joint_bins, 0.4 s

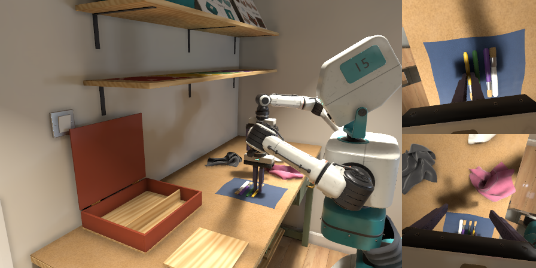R joints 126 44 -112 86 115 -96 -53, 491 -273 147, -1 0 -100, -100 -1 1, 128. L joints 111 -6 -109 75 117 -76 -15, 436 -88 17, 0 0 -100, 100 2 0, 12. Torso joints 212. Base. Camera 30 1109 596, 49 -83 -25, -86 -51 -1

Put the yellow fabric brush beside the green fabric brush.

128 128 128 128 128 128 128 255 126 127 127 121 127 127 123 19 128 128 128 128
